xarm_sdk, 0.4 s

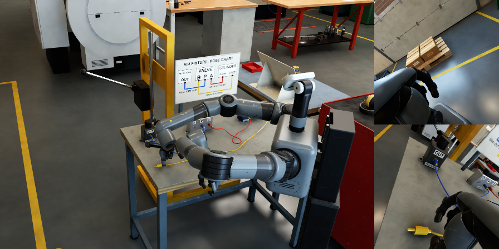R 642 -29 23, 3 4 -100, 27 -96 -3, 12, tips 17 26 108, 26 66 109, 6 44 75, -13 40 67. L 352 200 99, 3 1 -100, 87 -49 2, 13, tips 17 -26 108, 26 -67 109, 6 -43 75, -13 -40 67. Base. Camera 57 1385 1070, 28 -83 -48, -94 -33 3
right.set_servo_cartesian([642.3, -28.6, 23.5, -178.5, -2.2, 15.6])
right.set_gripper_position(110)
right.move_thumb(17.3, 25.9, 107.6)
right.move_index(25.7, 66.2, 109.0)
right.move_middle(5.6, 43.6, 75.2)
right.move_ring(-13.1, 40.3, 66.9)
left.set_servo_cartesian([351.8, 200.1, 98.9, 178.8, -1.6, 60.8])
left.set_gripper_position(112)
left.move_thumb(17.2, -26.0, 107.6)
left.move_index(25.8, -66.7, 108.7)
left.move_middle(5.6, -43.5, 74.7)
left.move_ring(-13.1, -40.4, 66.6)
base.move(0.0, 0.0, 0.0)

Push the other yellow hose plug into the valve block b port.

right.set_servo_cartesian([645.7, -29.3, -4.7, -178.5, -2.2, 16.6])
right.set_gripper_position(112)
right.move_thumb(17.3, 25.7, 107.6)
right.move_index(25.3, 66.3, 109.0)
right.move_middle(5.6, 44.1, 74.5)
right.move_ring(-13.3, 40.9, 66.8)
left.move_thumb(17.3, -25.8, 107.6)
left.move_index(26.3, -66.7, 108.7)
left.move_middle(5.6, -44.3, 73.9)
left.move_ring(-13.3, -41.2, 66.4)
